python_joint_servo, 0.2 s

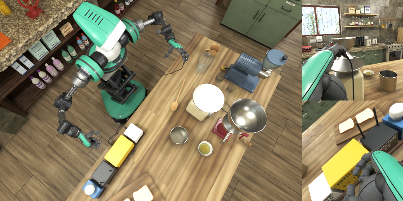R joints -15 60 64 106 89 -83 65, 420 -505 1108, 44 72 -53, 67 -66 -34, 10, tips 17 29 106, 17 65 108, 7 44 74, -10 40 66, -21 39 59. L joints 44 74 -9 131 74 -43 59, 490 165 1212, 41 -68 -61, -85 -3 -53, 96, tips 15 36 106, 22 -130 107, 3 -131 108, -13 -131 104, -31 -125 83. Torso joints 234. Base. Camera 771 -479 2203, -22 30 -93, 80 60 1
right.servo_j([-0.267, 1.049, 1.111, 1.845, 1.555, -1.452, 1.134])
right.gripper.move(0.010)
right.move_thumb(0.017, 0.029, 0.106)
right.move_index(0.017, 0.065, 0.108)
right.move_middle(0.007, 0.044, 0.074)
right.move_ring(-0.010, 0.040, 0.066)
right.move_little(-0.021, 0.039, 0.059)
left.servo_j([0.772, 1.298, -0.159, 2.281, 1.287, -0.746, 1.028])
left.gripper.move(0.096)
left.move_thumb(0.015, 0.036, 0.106)
left.move_index(0.022, -0.130, 0.107)
left.move_middle(0.003, -0.131, 0.108)
left.move_ring(-0.013, -0.131, 0.104)
left.move_little(-0.031, -0.125, 0.083)
torso.move(0.234)
base.move(0.000, 0.000, 0.000)

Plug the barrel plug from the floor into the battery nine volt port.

right.servo_j([-0.267, 1.048, 1.112, 1.843, 1.556, -1.453, 1.132])
left.servo_j([1.054, 1.079, -0.376, 2.237, 1.084, -0.909, 1.047])
left.move_thumb(0.015, 0.037, 0.107)
left.move_index(0.000, -0.125, 0.106)
left.move_middle(0.026, -0.129, 0.106)
left.move_ring(-0.013, -0.130, 0.104)
left.move_little(-0.031, -0.125, 0.084)
